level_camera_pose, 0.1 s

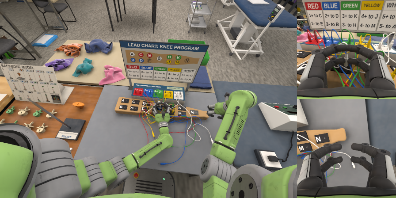R 409 648 343, 8 97 25, 96 0 -29, 20, tips 19 -17 131, 18 18 131, -18 18 131, -18 -18 130. L 80 689 448, -6 0 100, 100 0 6, 0, tips 19 6 129, 18 -5 130, -18 -10 129, -18 10 129. Base. Camera 1543, 0 82 58, 100 0 0
R602662336508597525596500471020t500500500i500500500m500500500r500500500 L520672362494500600600500506000t500500500i500500500m500500500r500500500 B500500500

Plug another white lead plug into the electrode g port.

R602662336508597525596500471019 L520673362494500600600500506000t499484487i500525478m500525481r500474481
